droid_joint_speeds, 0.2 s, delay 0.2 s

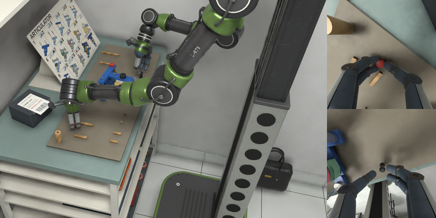R joints 14 -9 98 40 -88 90, 410 -226 928, 0 1 -100, -25 -97 -1, 22, tips 0 -20 145, 12 19 146, -12 19 147. L joints -2 17 60 39 -59 107, 588 141 887, 0 0 -100, 51 -86 0, 10, tips 0 14 144, 12 -15 146, -12 -13 146. Torso joints 831. Base. Camera 102 1089 1947, 10 -72 -68, -97 -21 8

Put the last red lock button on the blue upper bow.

[0.00, 0.00, 0.00, 0.00, 0.00, 0.00, 0.82, 0.000, 0.000, 0.000, 0.000, 0.000, 0.000, 0.000, 0.000, 0.000, -0.13, -0.16, 0.58, -0.16, -0.29, 0.37, 1.00, 0.000, 0.000, 0.000, 0.000, 0.000, 0.000, 0.000, 0.000, 0.000, 0.000, 0.000, 0.000, 0.00]
